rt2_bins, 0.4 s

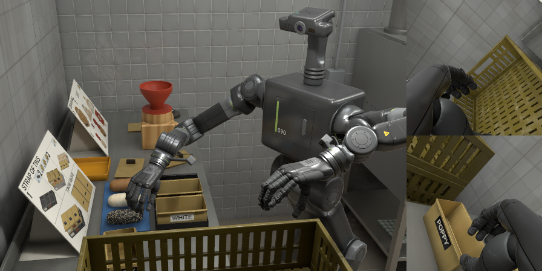R 527 -170 155, 32 12 -94, 85 41 34, 30, tips 16 25 124, 21 70 126, 4 69 125, -13 70 121, -27 72 109. L 433 288 365, 44 -4 -90, -79 46 -41, 71, tips 15 -4 125, 21 -90 126, 4 -90 125, -12 -91 122, -27 -92 108. Base. Camera 1067 824 900, -56 -72 -41, -79 61 1

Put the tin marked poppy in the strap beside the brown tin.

0 146 118 119 128 133 185 176 128 128 128 128 128 128 128 128 128 128 128 128 128 128 128 128 128 128 128 128 128 65 128 128 128 128 128 128 128 128 128 128 128 128 128 128 128 128 128 128
